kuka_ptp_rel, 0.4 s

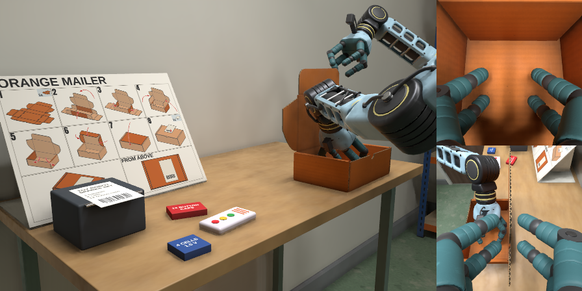R joints 43 33 -17 96 89 -93 46, 520 -130 1055, 11 78 -62, 99 -14 0, 19, tips 18 -18 130, 19 17 130, -19 18 130, -19 -17 130. L joints 39 15 -52 81 67 -75 35, 462 -44 808, -8 -57 -82, -99 15 0, 47, tips 19 32 131, 19 -31 130, -19 -32 131, -19 31 131. Torso joints 690. Base. Camera 120 947 1057, 60 -78 -19, -80 -61 -1

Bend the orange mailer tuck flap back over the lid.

R: PTP_REL {A1 -1.09, A2 -2.43, A3 -2.66, A4 0.36, A5 -2.93, A6 2.91, A7 0.41}
R: GRIP(19.5)
R: SET_thumb({thumb_x 0.0, thumb_y -10.4, thumb_z 5.0})
R: SET_index({index_x 0.0, index_y 16.2, index_z 6.7})
R: SET_middle({middle_x 0.0, middle_y 16.2, middle_z 6.7})
R: SET_ring({ring_x 0.0, ring_y -16.2, ring_z 6.7})
L: GRIP(47.5)
L: SET_ring({ring_x 0.0, ring_y 1.1, ring_z 1.0})
